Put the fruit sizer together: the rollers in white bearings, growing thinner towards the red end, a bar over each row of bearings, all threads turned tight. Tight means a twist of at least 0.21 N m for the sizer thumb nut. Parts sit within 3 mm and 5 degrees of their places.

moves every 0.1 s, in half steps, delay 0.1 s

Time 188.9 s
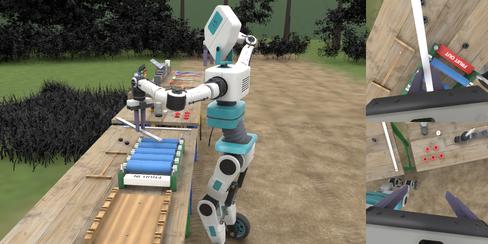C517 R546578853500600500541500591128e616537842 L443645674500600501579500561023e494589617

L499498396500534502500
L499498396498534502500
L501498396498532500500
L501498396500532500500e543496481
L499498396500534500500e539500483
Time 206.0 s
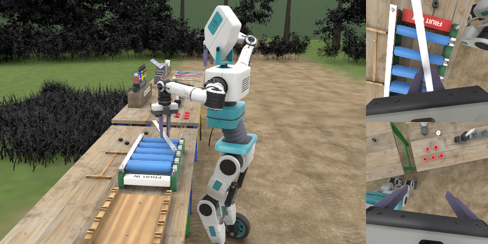C517 R547578853500600500541500591128e616537842 L478645647500600500597500526023e535583602

L519498395498524500500e574500506
L517498395498524500500e562500508
L517498399498524500500e550500508
L517500407500522500500e542504507
L515500421500518502500
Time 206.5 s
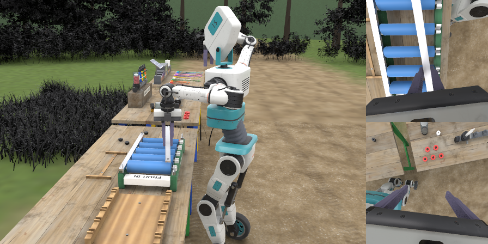C517 R547578853500600500541500591128e616537842 L483645619500600500600500503023e555582603

L512502436498514500500
L507502456498510500500
L503502472500506500500
L502500488500504500500
hold
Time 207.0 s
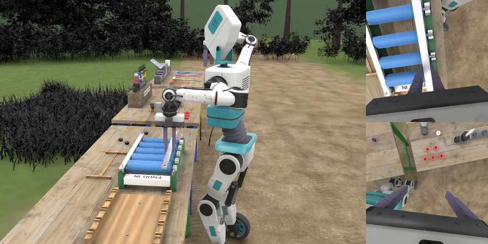C517 R547578853500600500541500591128e616536842 L485646605500600500600500492023e560583605

hold
L500498500
hold
hold
L500498502
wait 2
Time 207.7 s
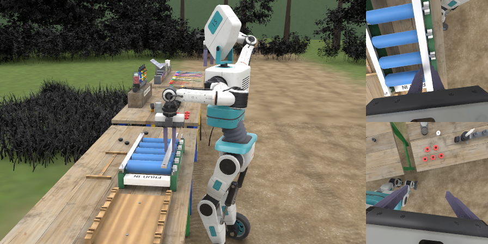C517 R547578853500600500541500591128e616536842 L485646605500600500600500491023e560583605

hold
Re496508494 L509498520e508514502
L519498541e520512505
L526496553e524504507
L528496559e520504505
L526498559502498500500e518506505
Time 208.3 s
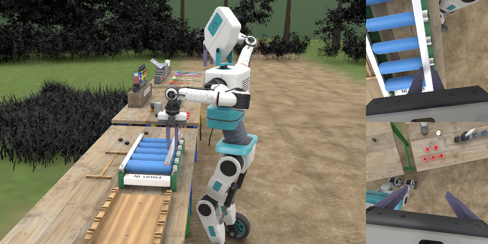C517 R547578853500600500541500591128e616538841 L489646613500600499600500492023e564584606

L524500551
L519506535
L511508522
hold
hold
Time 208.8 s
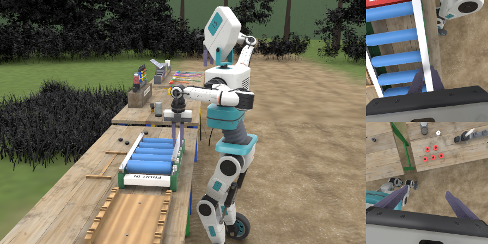C517 R547578853500600500541500591128e616537841 L494647624500600500600500493023e568585607

hold
L500498502
L500500502
L500504500
L500508500
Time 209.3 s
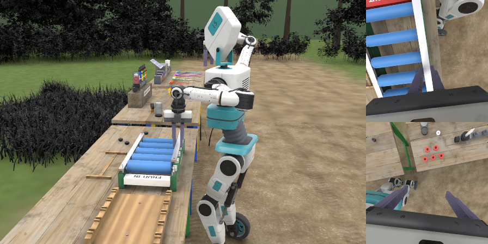C517 R547578853500600500541500591128e616537841 L494648625500600500600500493023e568585607

L500508500
L500508500
L500510500
L500510500
L500508500
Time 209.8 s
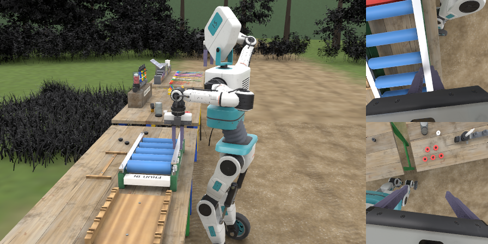C517 R547578853500600500541500591128e616537841 L494651625500600501600500492023e568585607

L500510500
L500510500498502500500
L500510500
L502512500496500500500
L502514500
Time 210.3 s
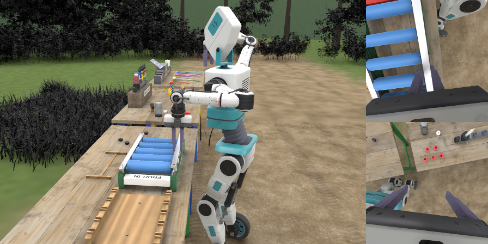C517 R547578853500600500541500591128e616537841 L494653625500600501600500492023e568585607

L500500500500500500500
L500500500500500498500
hold
hold
hold
hold
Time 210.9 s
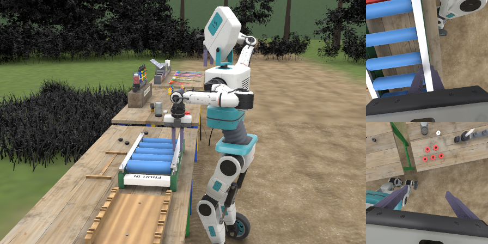C517 R547578853500600500541500591128e616537841 L494653625500600500600500492023e567585607

hold
L502500500
L502500498
L502502498498500500500
L500504498
L500506500
L500508502502500500500
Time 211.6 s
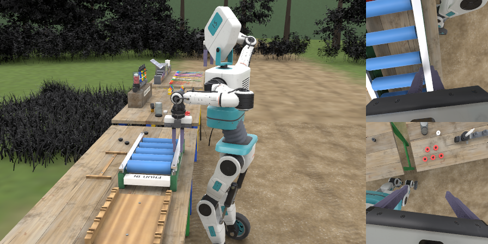C517 R547578853500600500541500591128e616537841 L495654624500600499600500492023e568584607

L500508500
L500508500
L500510500
L500510502
L500508502
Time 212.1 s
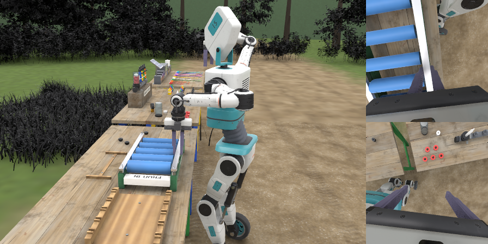C517 R547578853500600500541500591128e616537841 L495657624500600499600500492023e568584607

L500508500
L500506500502500500500
hold
hold
L500502500500500500511
hold
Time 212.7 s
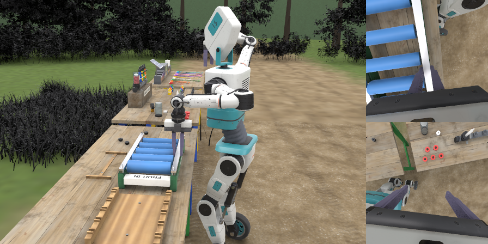C517 R547578853500600500541500591128e616537841 L495659624500600500600500492023e568585607

hold
hold
L498496502
L496476508500496500500
L491458520500492500510e488502494
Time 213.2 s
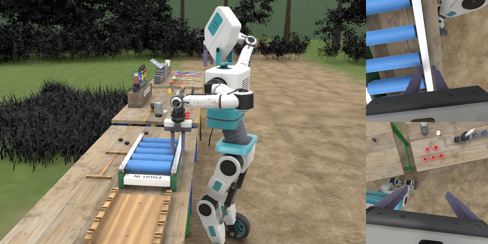C517 R547578853500600500541500591128e616537841 L494658625500600500600500492034e567585607

L477456547500482500500
L462464571500470500500
L457480583500466498500
L457492587500464498500
L457498589500462500500e388508492
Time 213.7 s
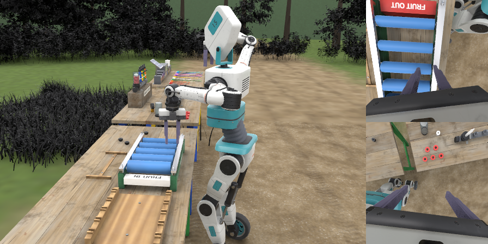C517 R547578853500600500541500591128e616537842 L486649642500600500599500516044e553583603

L457500589500462500500
L457498589502462502500
L457500589502462502500
L459500589502462500500
L461500591502464500500
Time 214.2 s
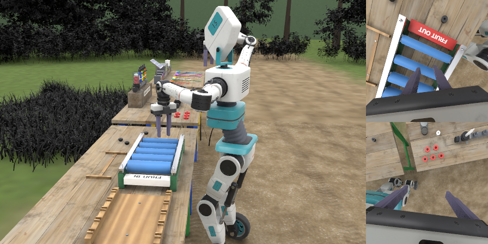C517 R547578853500600500541500591128e616537841 L474649666500600499587500550044e520585604

L461500591500464500500
L461500591500462500500
L463500593502462502500
L465500591502464502500
L465500591500464502500
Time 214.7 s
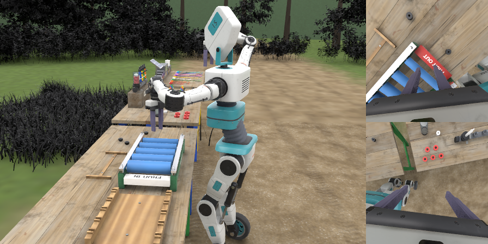C517 R547578853500600500541500591128e616537841 L463649692500600500564500577044e490590620

L465500593500464500500e429504584
L465500593502464500500e439498586
L467500593502462502500
L469500593500462502500
L469500593500464502500
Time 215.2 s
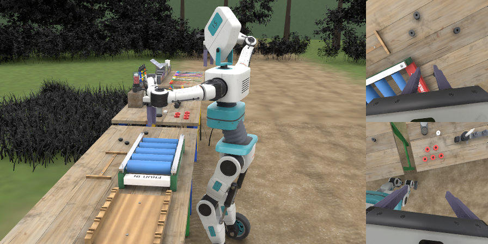C517 R547578853500600500541500591128e616538841 L454649718500600499533501594044e471592643

L471500595502464502500
L471500595502464502500
L471502595502464502500
L473506595502464502500
L473522593502466502500
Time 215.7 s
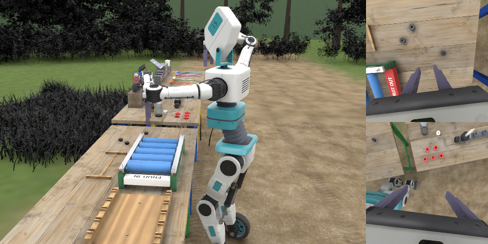C517 R547578853500600500541500591128e616537841 L446649744500600499499501600044e463592670

L475542585502468502500
L480564567502474502500e506522564
L485578546502482502500e507528546
L491576524502490502500e507532524
L494564510502496500500
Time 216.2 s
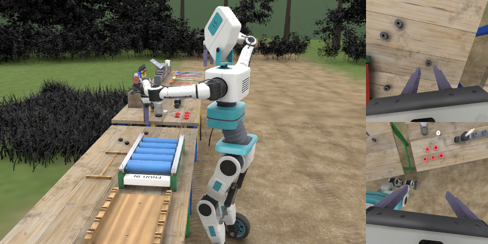C517 R547578853500600500541500591128e616537841 L441664763500600499474501597044e464597691

L498544504
L500528500
L498514498500500502500
hold
L500500500
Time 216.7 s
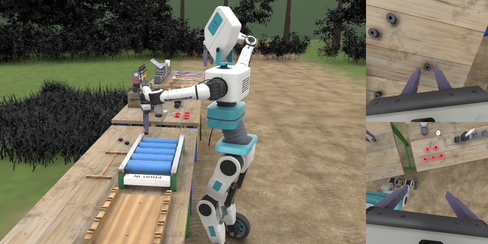C517 R547578853500600500541500591128e616537841 L440673764500600500473500596044e465602693

hold
L500504500
L498520500
L498534502
L498534500
L500524500
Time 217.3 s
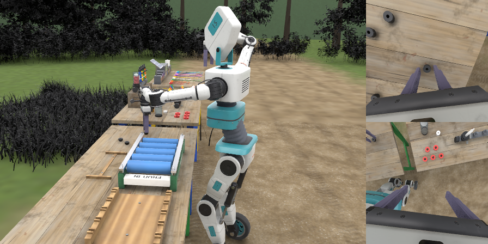C517 R547578853500600500541500591128e616537841 L440677764500600500473500596044e465604693

L500510500
L500502500
L500500500500500500460
L500500500500500500460
L502500500500500500460
hold
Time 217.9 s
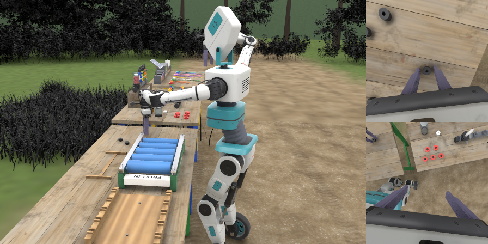C517 R547578853500600500541500591128e616537841 L440680764500600500473500596044e466606694

L500500500500500500473
hold
hold
L500486500
L500462500
L500432498
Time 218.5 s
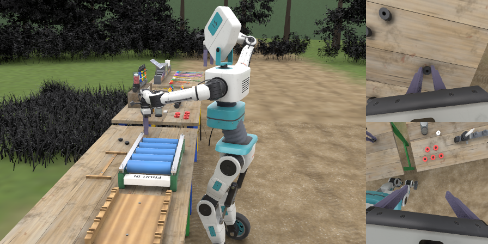C517 R547578853500600500541500591128e616537841 L440679764500600500473500596027e465605693

L500410492500496500500e490452488
L499402478500490498500
L501404462500484498500
L502418442500476500500
L504438426498468500500
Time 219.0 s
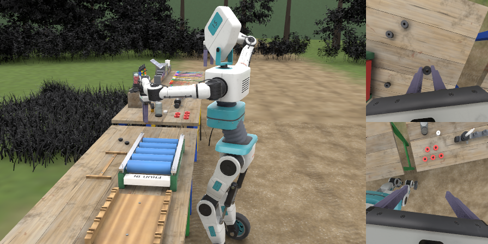C517 R547578853500600500541500591128e616537841 L440656759500600501467499594027e463595687

L503460418498464498500
L501476416500462498500e504490424
L501488416500462498500e509496420
L503496416498464498500e514500424
L503502416498464498500e518500425
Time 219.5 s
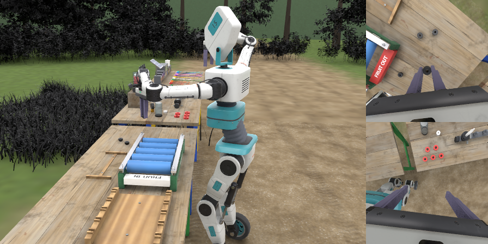C517 R547578853500600500541500591128e616537841 L441645740499600501440499580027e463591666

L503502416500462500500
L503502416500462500500
L503502416498464498500
L503502418498464498500
L501506420500466500500
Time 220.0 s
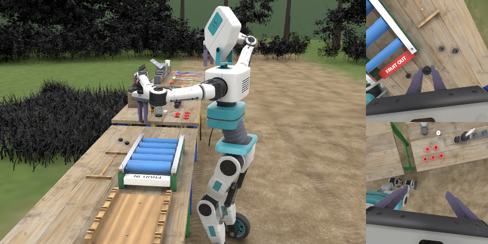C517 R547578853500600500541500591128e616537841 L442645714500600500414500551027e470591645

L502510430500470500500
L502512442498474500500
L501514460498482500500
L499516476500488500500
L500514488
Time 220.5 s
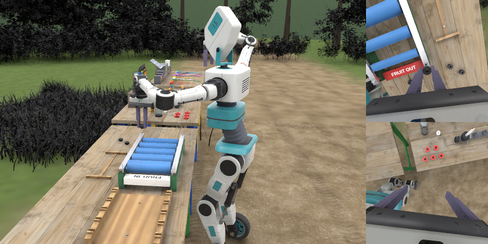C517 R547578853500600500541500591128e616537841 L442648696500600500403500526027e479592631

hold
hold
hold
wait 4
L500502498
L500506498
